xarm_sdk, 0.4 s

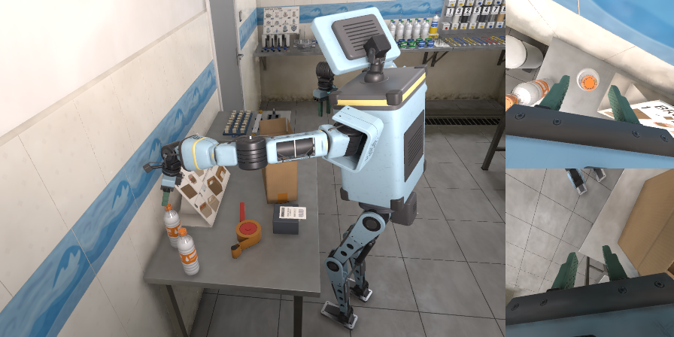R 300 -148 358, -3 1 -100, 31 95 0, 42. L 552 659 264, 24 24 -94, 68 -74 -1, 65. Base. Camera -366 1195 1044, 54 -63 -56, -78 -62 -7
right.set_servo_cartesian([300.0, -147.9, 357.5, -179.8, -1.6, 161.9])
right.set_gripper_position(322)
left.set_servo_cartesian([551.6, 659.2, 263.8, -179.1, -19.7, 42.2])
left.set_gripper_position(500)
base.move(0.0, 0.0, 0.0)

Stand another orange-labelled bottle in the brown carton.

right.set_servo_cartesian([299.7, -148.2, 357.3, -179.9, -1.6, 161.8])
left.set_servo_cartesian([553.5, 657.6, 237.9, -178.8, -19.3, 42.1])
base.move(0.0, 0.1, 0.0)
